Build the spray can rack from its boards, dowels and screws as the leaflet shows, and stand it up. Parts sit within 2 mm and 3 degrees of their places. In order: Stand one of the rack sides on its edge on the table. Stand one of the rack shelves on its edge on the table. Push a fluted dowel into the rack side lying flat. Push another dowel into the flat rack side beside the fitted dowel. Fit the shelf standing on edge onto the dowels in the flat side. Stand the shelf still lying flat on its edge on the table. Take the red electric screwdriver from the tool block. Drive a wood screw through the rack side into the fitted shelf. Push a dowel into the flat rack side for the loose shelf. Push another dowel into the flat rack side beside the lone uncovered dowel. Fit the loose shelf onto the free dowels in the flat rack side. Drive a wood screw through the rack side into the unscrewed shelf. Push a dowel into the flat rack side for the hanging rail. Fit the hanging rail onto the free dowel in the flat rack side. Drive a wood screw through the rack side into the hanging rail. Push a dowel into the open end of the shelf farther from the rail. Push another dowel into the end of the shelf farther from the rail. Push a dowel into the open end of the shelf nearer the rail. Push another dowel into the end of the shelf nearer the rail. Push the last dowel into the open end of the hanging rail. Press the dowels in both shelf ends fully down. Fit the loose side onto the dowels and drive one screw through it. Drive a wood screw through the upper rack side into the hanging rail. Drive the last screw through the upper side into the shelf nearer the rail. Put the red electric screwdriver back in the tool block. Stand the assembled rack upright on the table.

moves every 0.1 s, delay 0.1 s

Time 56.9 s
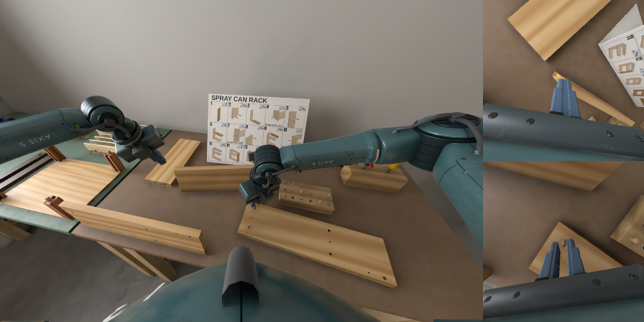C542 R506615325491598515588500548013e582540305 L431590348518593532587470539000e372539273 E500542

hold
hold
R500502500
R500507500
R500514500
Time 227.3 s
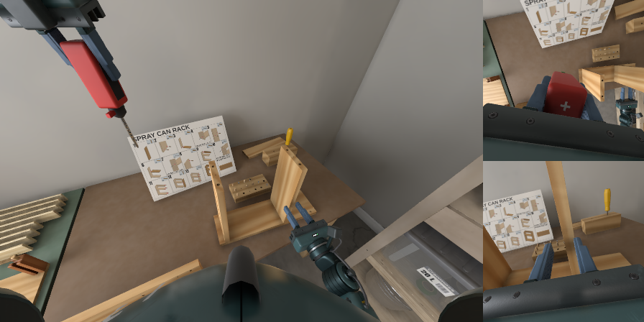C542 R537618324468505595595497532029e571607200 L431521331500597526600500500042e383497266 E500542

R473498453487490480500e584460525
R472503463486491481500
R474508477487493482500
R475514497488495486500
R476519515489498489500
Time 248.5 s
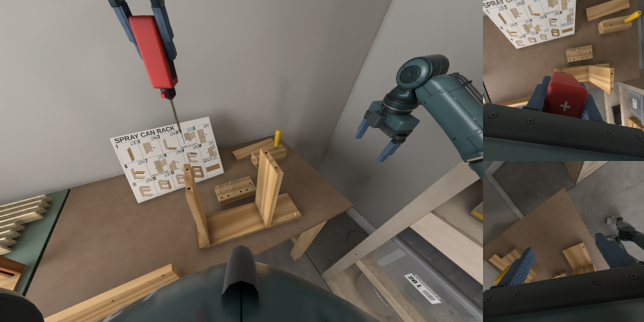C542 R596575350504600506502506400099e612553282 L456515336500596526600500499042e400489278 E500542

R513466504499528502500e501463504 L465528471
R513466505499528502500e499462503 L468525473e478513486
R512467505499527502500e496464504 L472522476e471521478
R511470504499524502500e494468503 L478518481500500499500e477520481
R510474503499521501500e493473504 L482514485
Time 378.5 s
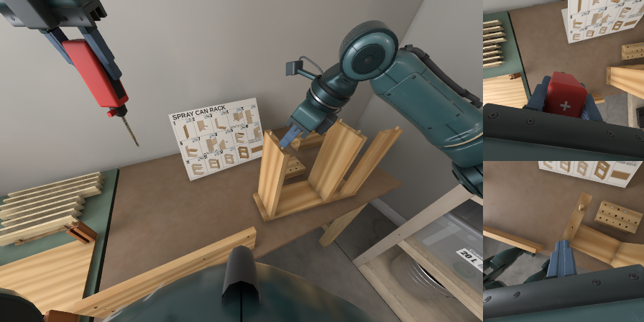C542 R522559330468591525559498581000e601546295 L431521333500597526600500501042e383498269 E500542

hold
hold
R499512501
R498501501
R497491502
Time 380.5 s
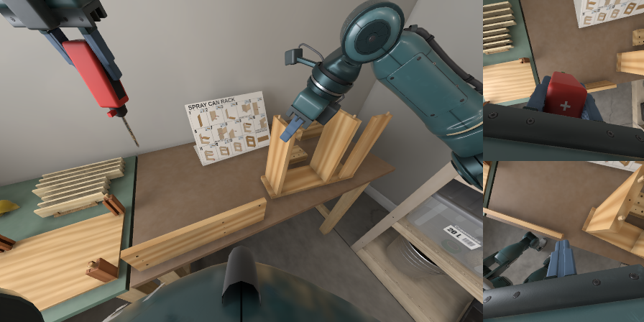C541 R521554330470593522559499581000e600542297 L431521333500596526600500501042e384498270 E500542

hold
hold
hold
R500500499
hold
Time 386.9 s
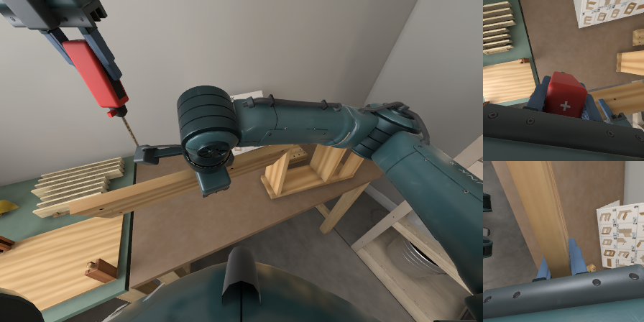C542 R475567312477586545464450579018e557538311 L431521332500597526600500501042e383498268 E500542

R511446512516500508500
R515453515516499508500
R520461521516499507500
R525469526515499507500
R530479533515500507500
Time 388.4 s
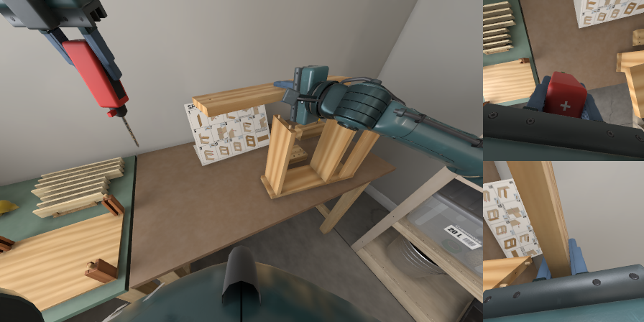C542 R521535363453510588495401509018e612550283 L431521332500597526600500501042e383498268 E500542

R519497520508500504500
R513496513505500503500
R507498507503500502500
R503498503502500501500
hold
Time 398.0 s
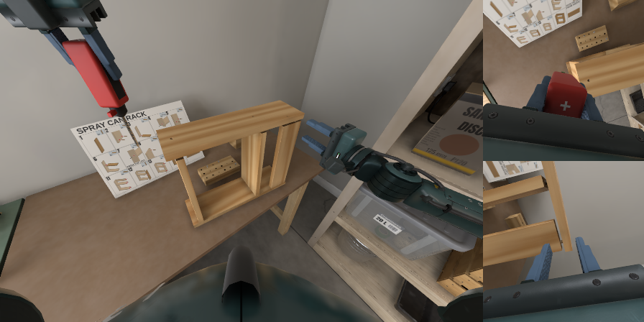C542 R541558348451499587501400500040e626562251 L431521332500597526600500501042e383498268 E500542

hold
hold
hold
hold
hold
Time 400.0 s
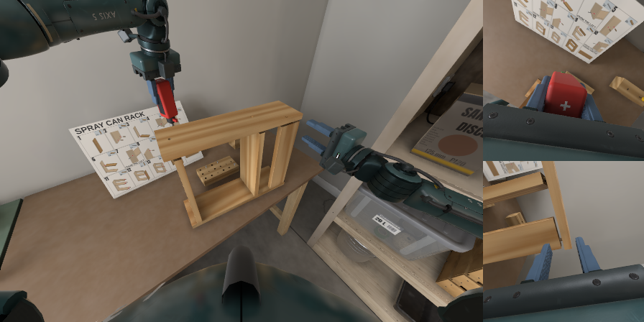C542 R541558348451499587501400500040e625562251 L437551374478597514554500584042e415504298 E500542

L522549515501489500500
L521548515500493500500
L520545514
L518540513
L514532510
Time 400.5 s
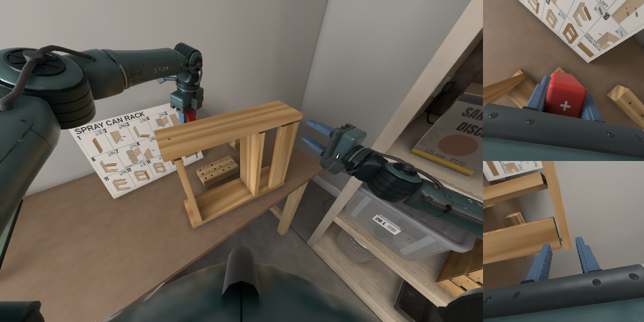C542 R541558348451499587501400500040e625562251 L448577382476597510540500592042e429519307 E500542

L511525508
L508516505
L505509503
L502503501
hold
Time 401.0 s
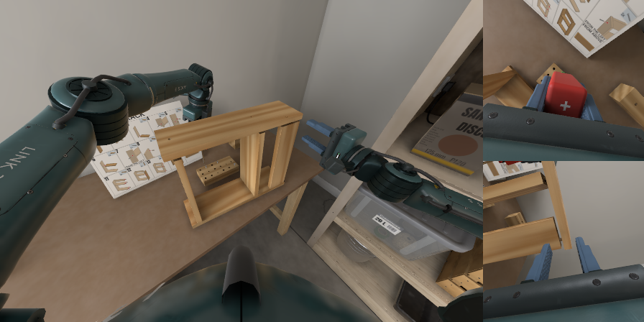C542 R541558348451499587501400500040e625562251 L453587385476597510541500591042e437528310 E500542

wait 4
L499498500
hold
hold
hold
L502503499
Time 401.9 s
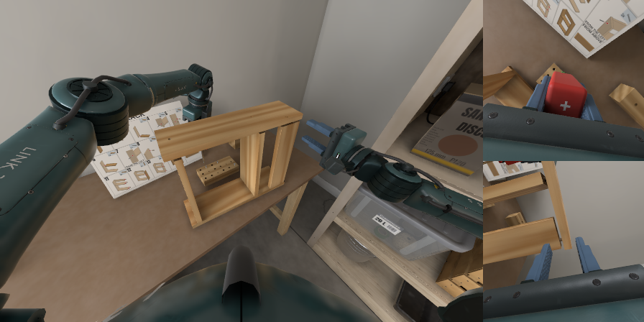C542 R541558348451499587501400500040e626562251 L452587385476597510541500591042e437528310 E500542

L504508499
L503510499
L502508500
L501506500
L501508500
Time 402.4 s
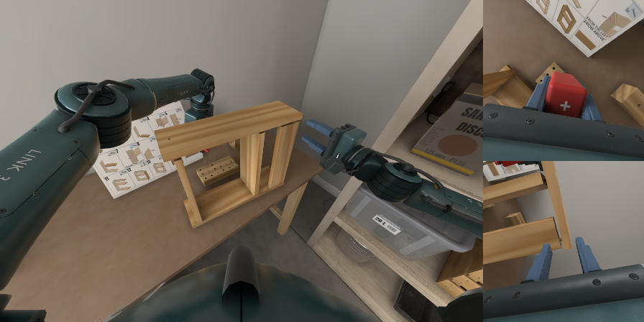C542 R541558348451499587501400500040e625562251 L453590385476597510540500591042e437530310 E500542

L500508500
hold
hold
L500505500
L500498500
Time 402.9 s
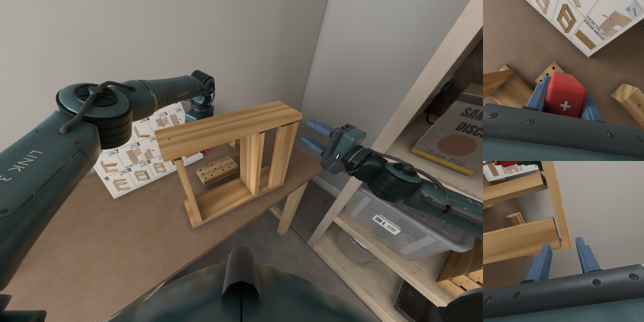C542 R541558348451499587501400499040e625562251 L453591385476597511540500591042e437530310 E500542

L500490500
L499483500
L500479500
L500482500
L501484500
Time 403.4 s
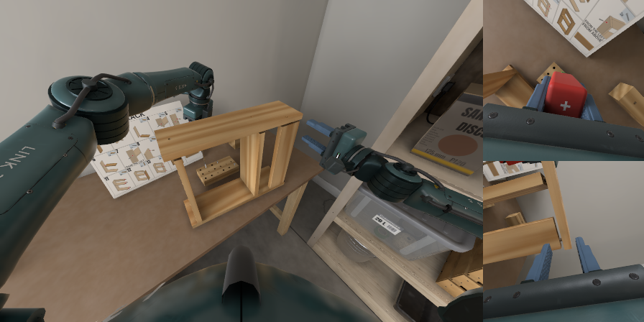C542 R541558348451499587501400500040e626562251 L453585385476597510540500591042e437528310 E500542

L500483500
L500482499
L500485500
L501490500
L501495500
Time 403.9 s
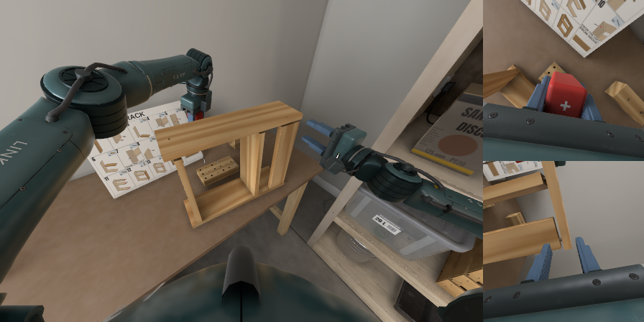C542 R541558348451499587501400500040e626562251 L453577385476597510541500591042e439525309 E500542

hold
hold
hold
L500488496500504500500
L500475493500509500500e484477493
L499459489500515500500e479468490
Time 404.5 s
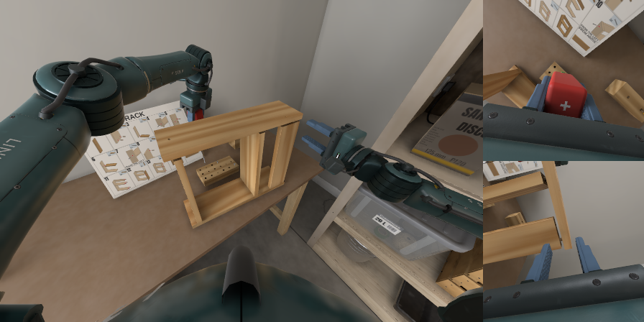C542 R541558347451499587501400500040e625562251 L453574384477597511544500590042e438523309 E500542

L500450486500519500500e478465487
L500444484500521500500
L500443483500522500500
L500443483500522500500
L501444484500522500500
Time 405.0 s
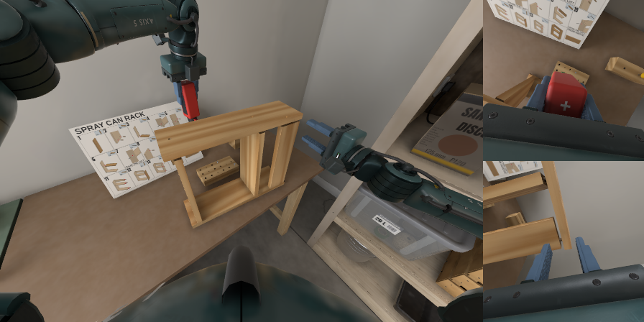C542 R541558348451499587501400500040e626562251 L453548377482596519573500569042e427506302 E500542

L501444484499521500500
L501444484499521500500
L501444484500521500500
L501444484500522500500
L501444483500522500500
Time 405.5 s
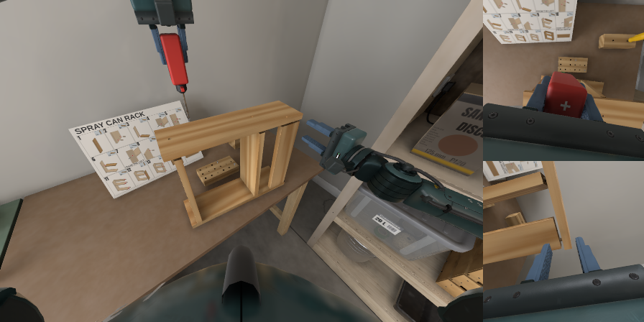C542 R541558348451499587501400500040e625562251 L453519368491597524593500536042e424495295 E500542

L501446482500522500500
L500454479500522500500
L500465474500522500500
L499482467500521500500e470489482
L499496462500521500500e456494479
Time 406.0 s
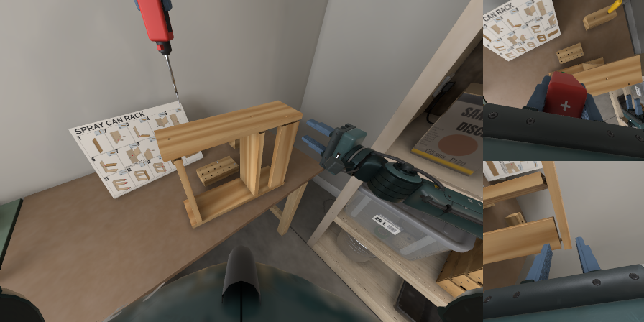C542 R541558348451499587501400500040e625562251 L454496357501597526600500497042e426487289 E500542

L499508459500520500500
L500514460500518500500
L500516465499514500500
L500513472499511500500
L500509481499507499500
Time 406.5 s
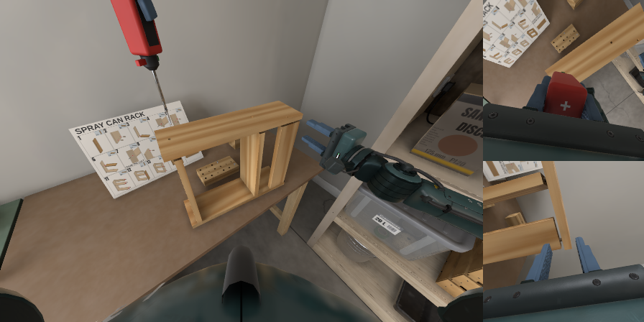C542 R541558348451499587501400500040e626562251 L453501338509597525594500466042e405487280 E500542

L500505489500504500500
L500502495500502500500
hold
hold
hold
hold
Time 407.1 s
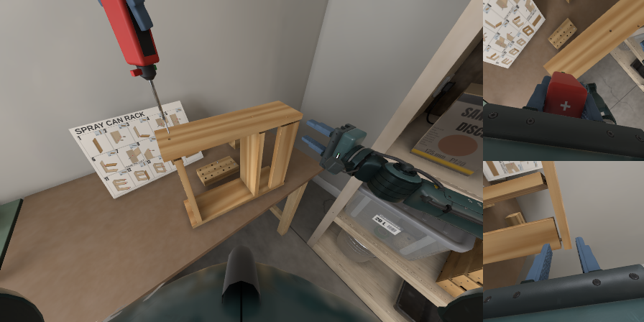C542 R541558348451499587501400500040e625562251 L453503334510597524592500461042e399489278 E500542

L501499500
hold
L501500500
hold
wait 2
L498502499
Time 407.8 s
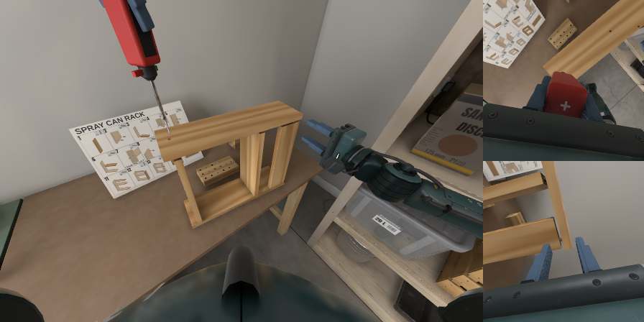C542 R541558348451499587501400500040e625562251 L453503334510597524592500461042e400490278 E500542

L497505498
L498507498
L499506498
L499506499
L499506499
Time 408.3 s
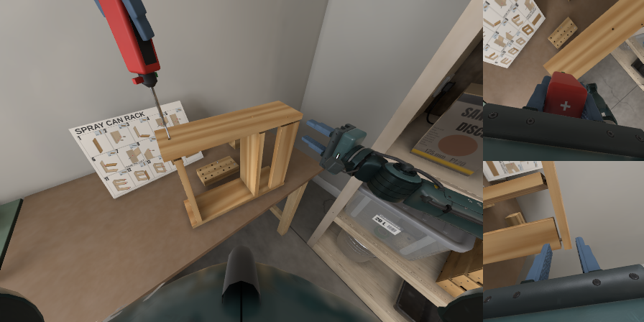C542 R541558348451499587501400500040e625562251 L453507333510596524592500461042e397491277 E500542

L500508500
L500509500e497501498
hold
L500501499
hold
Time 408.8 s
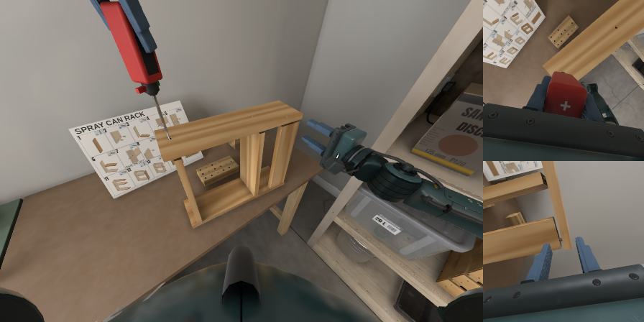C542 R541558348451499587501400500040e626562251 L452510333510597524592500461042e396492277 E500542

hold
L500504500
L500510499
L500513500
L500511500
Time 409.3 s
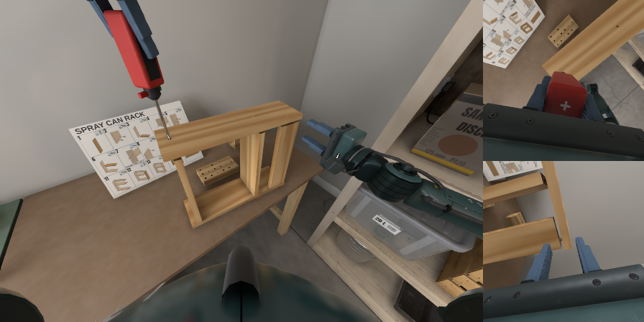C542 R541558348451499587501400500040e626562251 L453513333510596524592500461042e395493277 E500542

L500512500
L500516501
L499517502
L499517503
hold
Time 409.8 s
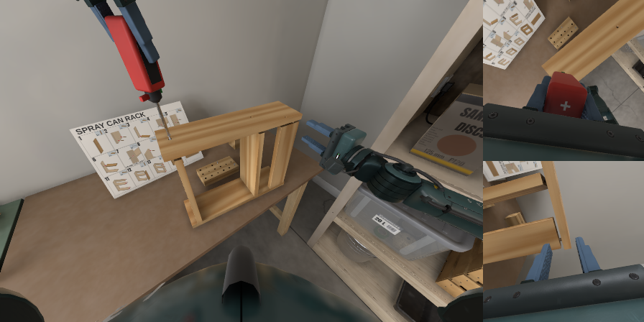C542 R541558348451499587501400499040e625562252 L452514333511596527592501461042e393494277 E500542

hold
L500517503
L500517503
L500517503
L500517504
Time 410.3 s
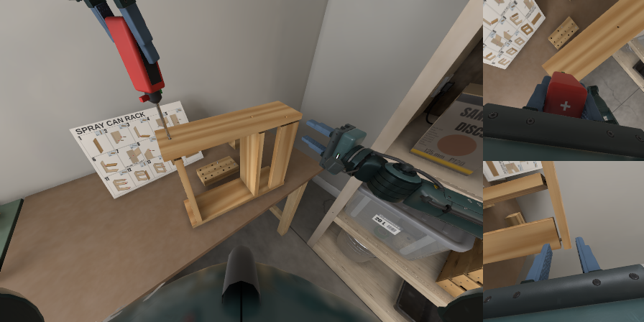C542 R541558348451499587501400499040e625562251 L452514333510596526592501462042e393494277 E500542

L500517504
L500517503
L500517503
L500517503
hold
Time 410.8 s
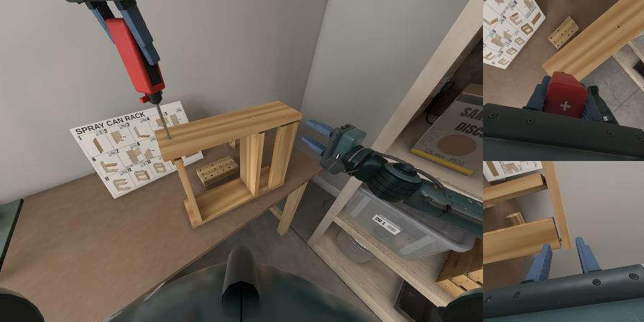C542 R541558348451499587501400499040e625562251 L452514333510596526592501462042e393494277 E500542

L500517504
hold
L500517503
L500517503
hold
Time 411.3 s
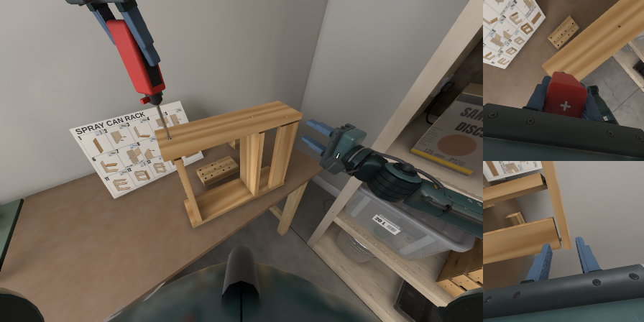C542 R541558348451499587501400499040e625562251 L452515333510596526592501462042e393495277 E500542

hold
L500517503
hold
hold
hold
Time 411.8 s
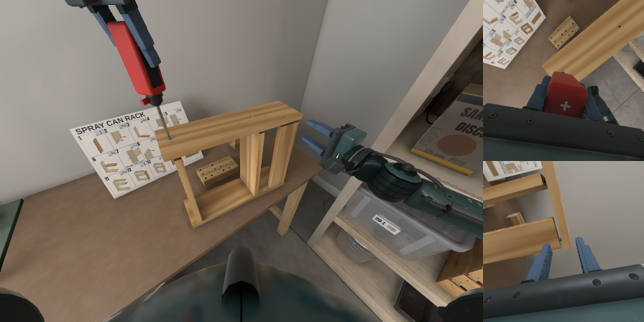C542 R541558348451499587501400499040e625562251 L452515333510596526592501462042e392495277 E500542

hold
hold
hold
hold
L500514505
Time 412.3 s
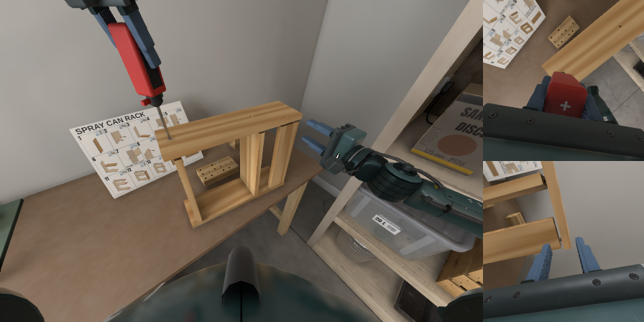C542 R541558348451499587501400499040e625562251 L452516333510596526593501462042e392495277 E500542

L500515506
hold
hold
hold
L500514504
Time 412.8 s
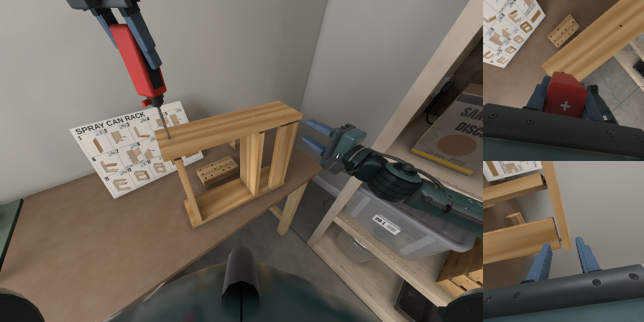C542 R541558348451499587501400499040e625562251 L452516333510596525593500462042e393495278 E500542

L500514504
L500514504
L500514504
L500514504
L500514504
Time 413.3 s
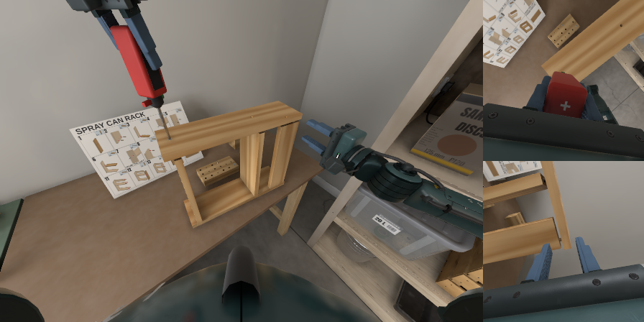C542 R541558348451499587501400499040e625562251 L452517333510596525593500462042e393495278 E500542

L500514504
L500515504
hold
hold
hold
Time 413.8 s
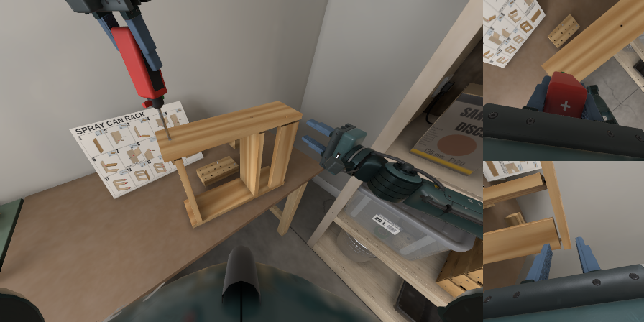C542 R541558348451499587501400499040e625562251 L452517333510596525593500462042e393495278 E500542

L500515504
hold
L500515504
hold
L500515504
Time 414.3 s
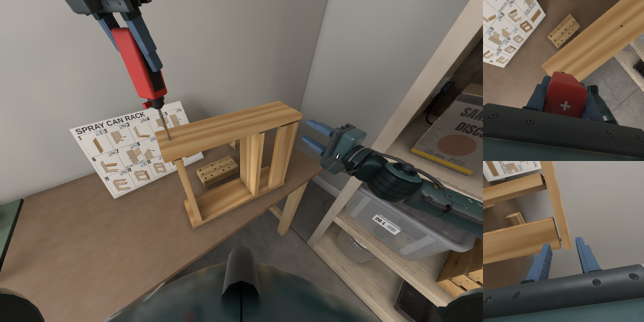C542 R541558348451499587501400499040e625562251 L452517333510596525593500463042e392495278 E500542

L500515504
L500515504
hold
L500515504
L500516504
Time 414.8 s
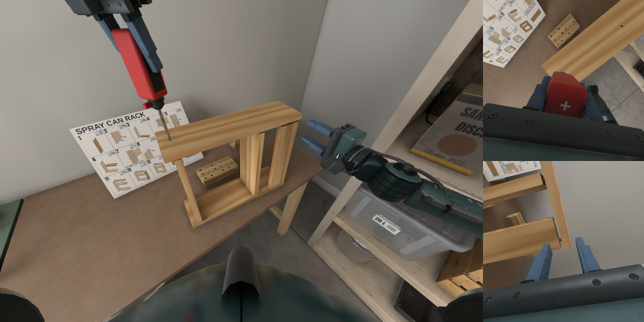C542 R541558348451499587501400499040e625562251 L452518333510596525593500463042e392496278 E500542

hold
hold
hold
L500516504
L500516504
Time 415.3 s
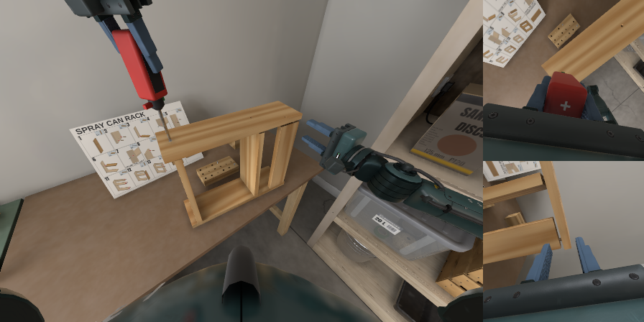C542 R541558348451499587501400499040e625562251 L452518333510596525593500463042e392496278 E500542

hold
L500516505
L500517505
hold
hold
